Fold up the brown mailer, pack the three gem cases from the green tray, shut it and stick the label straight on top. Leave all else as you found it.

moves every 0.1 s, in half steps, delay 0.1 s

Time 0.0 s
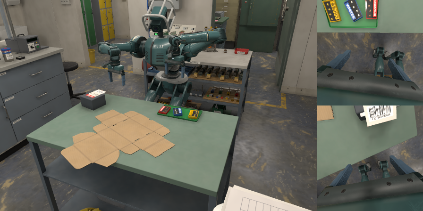C527 R427648635500600500420500560110e397603702 L524629613500600500420500559110e595574637

hold
R477496515495500504500
R444488535488500510500
R420480548483500513500
R415480552481500514500
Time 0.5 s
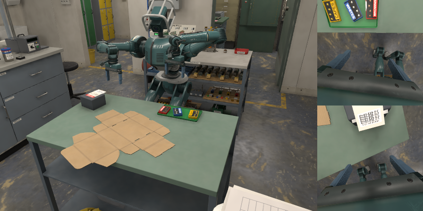C527 R417646641494600492420500560110e389602713 L524629613500600500420500559110e595574637

R417480551481498514500
R417480551483498513500
R417480551483500513500
R416480549483500513500
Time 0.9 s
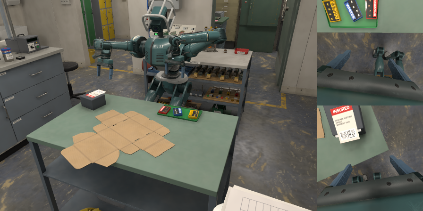C527 R398642653484596478420500560110e381602733 L524629613500600500420500559110e596575637

R440484536486500510500
R473494516
hold
hold
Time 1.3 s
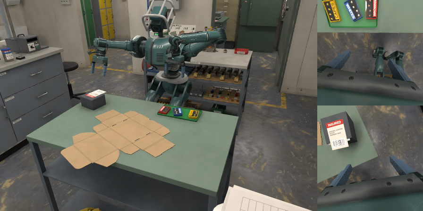C527 R390640657480594472420500560110e379603743 L524629613500600500420500559110e595574637

hold
hold
L499500496499502502500
L497500488495504504500
L495500483490506507500e506500507
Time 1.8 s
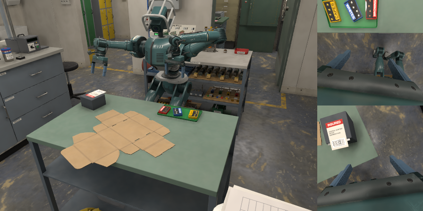C527 R390640657480594472420500560110e379603742 L524629612499600499420500560110e596575637

L493498477486508510500e510498512
L491496469483510513500e512502511
L489496462479514514500e514506513
L487492456473516516500e517508514
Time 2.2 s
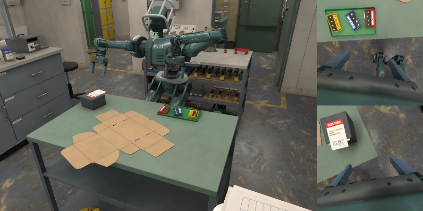C527 R390640657480594472420500560110e379603742 L522628606490599488424501566110e598575640

L486486452470520517500e519508515
L483480449466524518500e521510517
L482476445461526517500e522514519
L482468445455528517500e525516520
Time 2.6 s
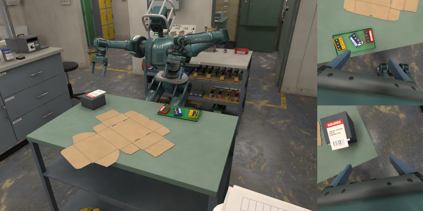C527 R390640657480594472420500560110e379603742 L519625595474591467436509576110e603578643

L482458445451532516500e525518522
L479450450446536514500e525520520
L477444457441538511500e526526519
L477436465434538511500e526528519
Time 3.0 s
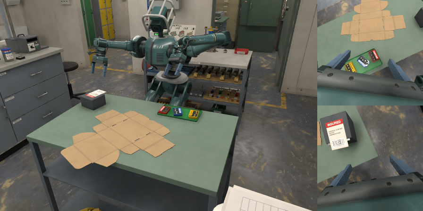C527 R390640657480594472420500560110e379603742 L515615583453569445454534582110e608582647

L476430476430540510500e524532518
L472424491426542505500e523534516
L471422506421542502500e520538511
L468422520415542502500e518542505
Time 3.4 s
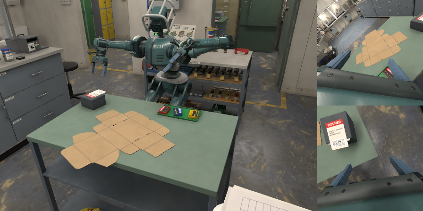C527 R390640657480594472420500560110e379603742 L509599579431533435476574563110e613590651

L465424531408542500500e513548494
L462432542403540497500e505554482
L457444558401538495500
L452458572399538496500
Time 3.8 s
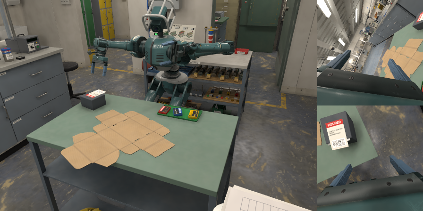C527 R390640657480594472420500560110e379603742 L501584587413492451489599503110e615601647

L450472587398538494500
L450490600396536495500
L451508612395538497500
L457526619395540497500
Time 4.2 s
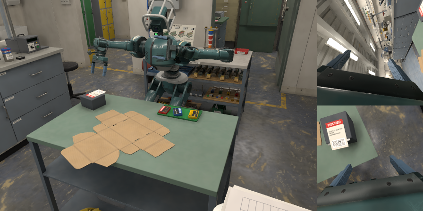C527 R390640657480594472420500560110e379603742 L490579607404474493485574434110e610610638

L464548619394540495500
L471568615394544495500e459520453
L480584604397546497500
L492596588401548495500
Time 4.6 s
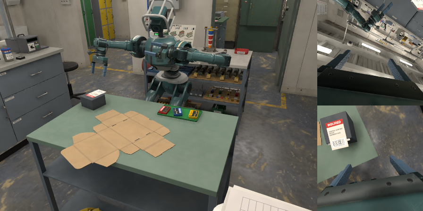C527 R390640657480594472420500560110e379602742 L482591633409492540459506409110e602614628

L504606570404548492500e459504460
L512610549408550491500
L521608529412550490500
L527606507419548486500
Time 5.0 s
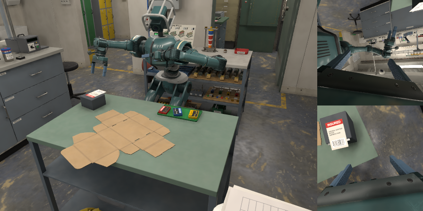C527 R390640657480594472420500560110e379603742 L483614647430535562430453446110e592616620

L533596486425548484500
L537586470429546483500
L540572459434542480500
Re501500502 L542558450441540477500e495380506
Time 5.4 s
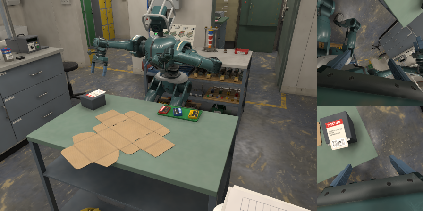C527 R390640657480594472420500560110e379603742 L490635643457575550414448505110e584616615

L540544445448536478500e503348518
L550540427443536475500e502364520
L560536412437538470500e497388520
L558524414444532471500e494422516
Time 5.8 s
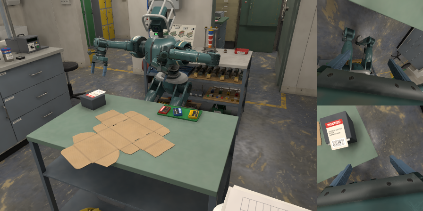C527 R390640657480594472420500560110e379603742 L496643635478593530414467538110e583596617

L541508440462522478500e492462507
L526504459474514483500e490480501
L518502470480510487500e492482502
L511500480487508491500
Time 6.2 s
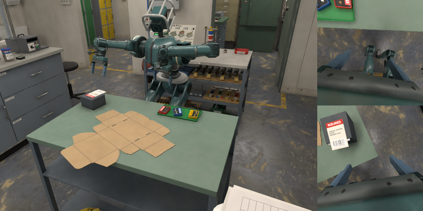C527 R390640657480594472420500560110e379603742 L505645622497600504418495558110e582590618

L505498490494504495500
hold
hold
L500500500
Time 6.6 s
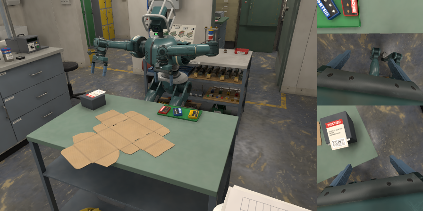C527 R390640657480594472420500560110e379603742 L506645620500600500420500560110e581589618

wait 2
B498502495
B495506486
B491511476
B488516466
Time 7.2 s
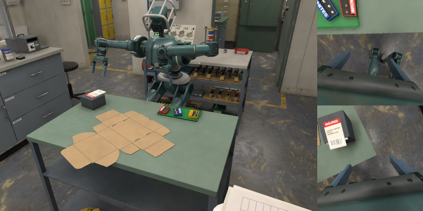C527 R391640662479594473422500563110e383603748 L505645620500600501422500563110e580589615

B485520457
B483524449
B480527442
B478530435
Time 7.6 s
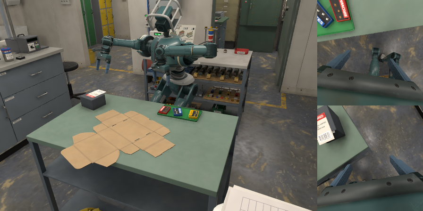C527 R395640680475594477433500574110e400603766 L501645622500600501433500574110e575589605

B477532430
B476534426
B475536424
B474537422
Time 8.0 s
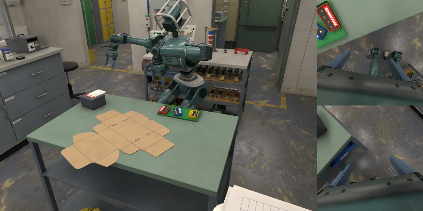C527 R405640706470594483451500587110e430603788 L496645625500600500451500587110e564589592

B474536422
B474536422
R500500500 B475535425
B477533429
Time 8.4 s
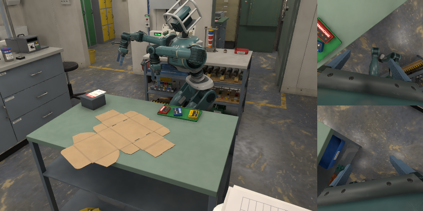C527 R423640730467594491473500596110e467603804 L492645629500600500474500596110e550589581

B478531433
B480528439
B481525446
B484521454
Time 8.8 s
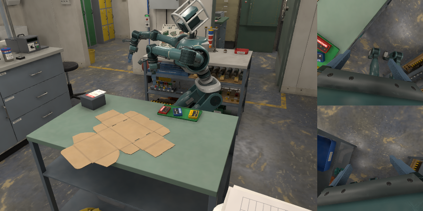C527 R441640745466594497492500600110e497603810 L489645633500600500492500600110e537589575

B487517462
B490513471
B493508481
B497504491
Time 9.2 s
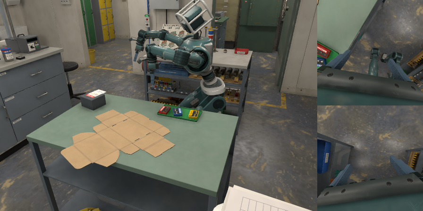C527 R450640751466594500502500600110e513603810 L488645636500600500502500600110e530589573

B498502498
B493503500
B486507499
B479511497
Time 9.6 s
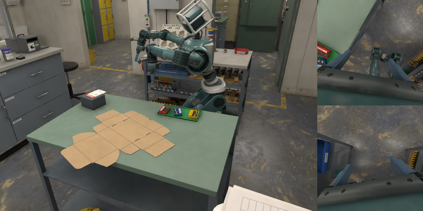C527 R452640751466594500502500600110e515603810 L490645635501600500502500600110e531589573

B472514496
B466517495
B461519495
B457522494
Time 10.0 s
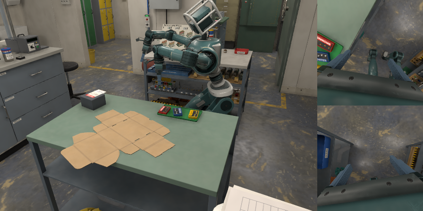C527 R469640745466594501504500600110e532603802 L504645628500600500504500600110e545589565

B452524493
B448527493
B444528493
B442530492
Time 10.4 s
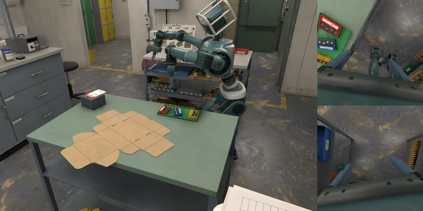C527 R492640735466594502506500600110e557603791 L525645617500600500506500600110e565589554

B440531491
B438531491
B437531492
B437532492
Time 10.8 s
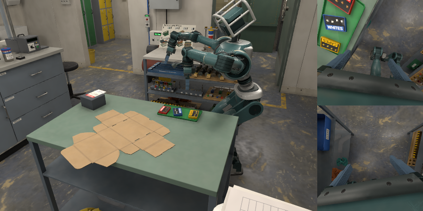C527 R520640722466594503508500600110e587603777 L550645604500600500509500600110e588589539

B438532491
B440531491
B442529492
B444528493
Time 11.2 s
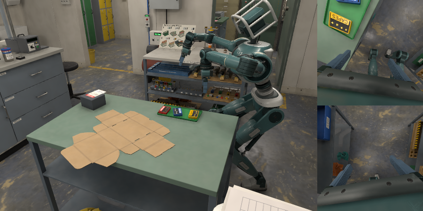C527 R548640709466594504511500599110e615603762 L574645591500600500511500599110e610589525

B448526493
B452524493
B457522494
B462520495
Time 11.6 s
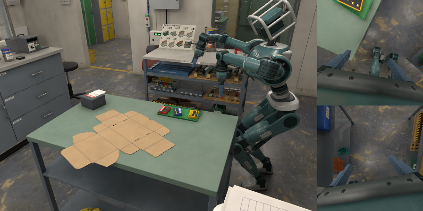C527 R570640698466594504513500599110e638603750 L594645579500600500513500599110e628590512

B467517496
B472513496
B479510497
B486507498
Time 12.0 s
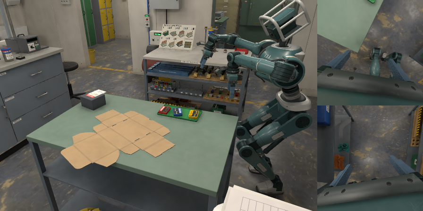C527 R582640692466594505514500599110e651603742 L605645572500600500514500599110e639590505

B492504499
B497502500
B499503501
B499507501
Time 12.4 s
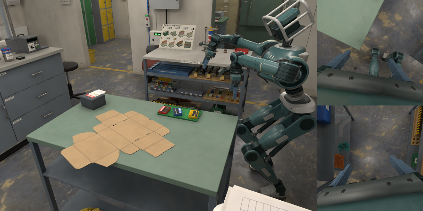C527 R584640690466594505514500599110e653603740 L607645571500600500514500599110e640589503

B497512501
B495516502
B493519503
B492522504
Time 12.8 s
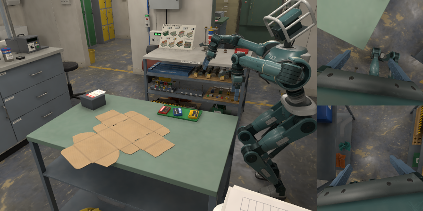C527 R584640683466594504514500599110e653603733 L608645563500600500514500599110e642589496

B492526504
B491529504
B490531505
B489532505
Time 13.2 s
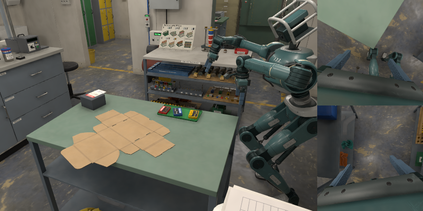C527 R586640668466594504512500599110e654603720 L611645549500600500512500599110e646589483

B489534505
B489536505
B488537506
B488537506
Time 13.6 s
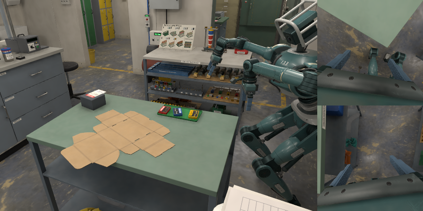C527 R588640650466594503511500599110e655603703 L615645531500600500511500599110e651589465

B488537506
B488537506
B489536505
B489535505
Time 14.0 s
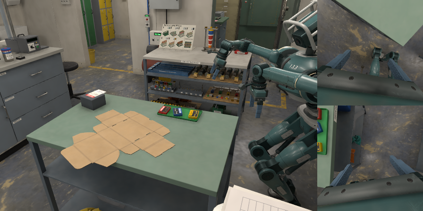C527 R590640631466594503509500600110e657603685 L619645513500600500509500600110e657590447

B490533505
B490531505
B491528505
B492526504
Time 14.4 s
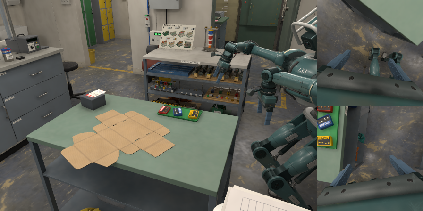C527 R592640615466594502507500600110e658603670 L623645497500600500507500600110e662590432

B493523503
B494519503
B495515503
B496512502
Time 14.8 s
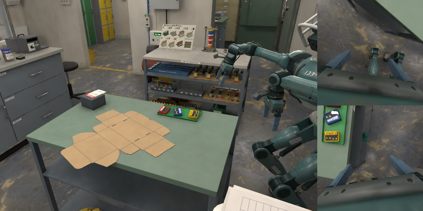C527 R594640605466594502507500600110e659603662 L626645488500600500507500600110e664590425

B497508501
B499504500
B500502500
B502503500
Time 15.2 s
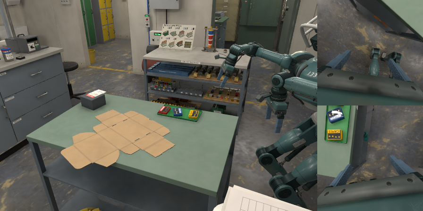C527 R594640602466594502506500600110e659603658 L626645485500600500506500600110e666590420

B504507501
B505512501
B507515501
B509518501
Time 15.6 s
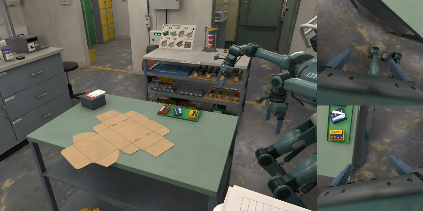C527 R592640597466594502506500600110e656603653 L624645480500600500506500600110e663589416

B510521501
B511524501
B513527501
B514530501
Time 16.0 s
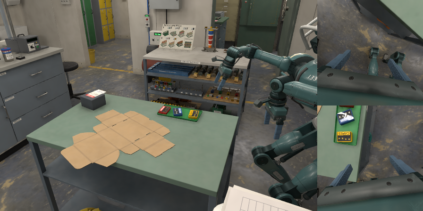C527 R586640587466594502506500600110e650603643 L619645470500600500506500600110e658589406

B515532502
B516533502
B517535502
B518536502
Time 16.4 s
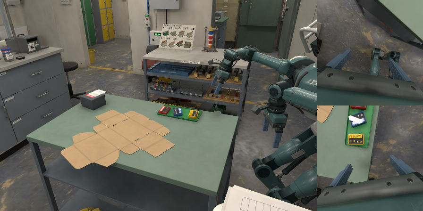C527 R579640574466594502505500600110e644603632 L612645457500600500505500600110e653589395

B518537502
B518538502
B518538502
B518538502
